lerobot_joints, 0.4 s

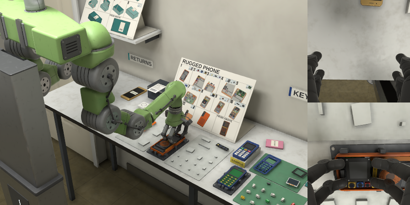R joints -5 1 39 57 139 120 -37, 527 -157 21, 0 0 -100, -100 -2 0, 41, tips 18 -29 130, 18 28 130, -18 27 130, -18 -28 130. L joints 19 0 74 31 130 134 -159, 532 357 164, 0 0 -100, 0 -100 0, 126, tips 18 74 147, 18 -74 147, -18 -74 147, -18 74 147. Torso joints 781. Base. Camera -617 -1088 1077, 63 59 -50, 66 -75 -3
{"right_j1.pos": -5.0, "right_j2.pos": 1.3, "right_j3.pos": 38.7, "right_j4.pos": 57.4, "right_j5.pos": 139.2, "right_j6.pos": 120.1, "right_j7.pos": -36.8, "right_grip.pos": 32, "right_thumb_x.pos": 18.4, "right_thumb_y.pos": -28.7, "right_thumb_z.pos": 130.1, "right_index_x.pos": 18.4, "right_index_y.pos": 28.0, "right_index_z.pos": 130.2, "right_middle_x.pos": -18.4, "right_middle_y.pos": 27.3, "right_middle_z.pos": 130.4, "right_ring_x.pos": -18.4, "right_ring_y.pos": -28.3, "right_ring_z.pos": 130.3, "left_j1.pos": 19.5, "left_j2.pos": 0.5, "left_j3.pos": 74.5, "left_j4.pos": 31.0, "left_j5.pos": 130.1, "left_j6.pos": 134.4, "left_j7.pos": -159.4, "left_grip.pos": 100, "left_thumb_x.pos": 18.4, "left_thumb_y.pos": 74.0, "left_thumb_z.pos": 146.6, "left_index_x.pos": 18.4, "left_index_y.pos": -74.1, "left_index_z.pos": 146.5, "left_middle_x.pos": -18.4, "left_middle_y.pos": -74.1, "left_middle_z.pos": 146.5, "left_ring_x.pos": -18.4, "left_ring_y.pos": 74.1, "left_ring_z.pos": 146.5, "t1.pos": 781.4, "forward.pos": 0.0, "left.pos": 0.0, "turn_left.pos": 0.0}

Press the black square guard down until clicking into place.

{"right_j1.pos": -5.1, "right_j2.pos": 0.8, "right_j3.pos": 40.1, "right_j4.pos": 57.7, "right_j5.pos": 138.1, "right_j6.pos": 122.1, "right_j7.pos": -37.8, "right_grip.pos": 26, "right_thumb_x.pos": 18.4, "right_thumb_y.pos": -25.3, "right_thumb_z.pos": 130.3, "right_index_x.pos": 18.4, "right_index_y.pos": 24.6, "right_index_z.pos": 129.5, "right_middle_x.pos": -18.4, "right_middle_y.pos": 23.4, "right_middle_z.pos": 129.7, "right_ring_x.pos": -18.4, "right_ring_y.pos": -24.5, "right_ring_z.pos": 129.6, "left_j1.pos": 19.5, "left_j2.pos": 0.5, "left_j3.pos": 74.5, "left_j4.pos": 31.0, "left_j5.pos": 130.1, "left_j6.pos": 134.4, "left_j7.pos": -159.4, "left_grip.pos": 100, "left_thumb_x.pos": 18.4, "left_thumb_y.pos": 74.0, "left_thumb_z.pos": 146.6, "left_index_x.pos": 18.4, "left_index_y.pos": -74.1, "left_index_z.pos": 146.5, "left_middle_x.pos": -18.4, "left_middle_y.pos": -74.1, "left_middle_z.pos": 146.5, "left_ring_x.pos": -18.4, "left_ring_y.pos": 74.1, "left_ring_z.pos": 146.5, "t1.pos": 781.4, "forward.pos": 0.2, "left.pos": 0.0, "turn_left.pos": 0.0}
